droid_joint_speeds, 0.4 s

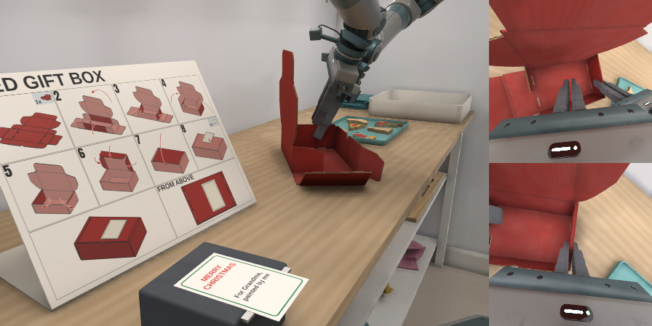R joints 60 35 -102 102 33 -53 62, 594 -120 46, 40 19 -90, 44 -90 0, 8. L joints 70 25 -110 111 34 -61 129, 561 13 116, 40 -24 -88, 32 -87 38, 6. Torso joints 845. Base. Camera 298 1039 315, 39 -87 -29, -91 -41 0

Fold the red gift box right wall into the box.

[0.00, 0.00, 0.00, 0.00, -0.01, 0.00, 0.00, 1.00, 0.02, -0.35, 0.02, -0.69, 0.51, 0.48, -0.39, 1.00, 0.003, 0.000, 0.000, 0.000]
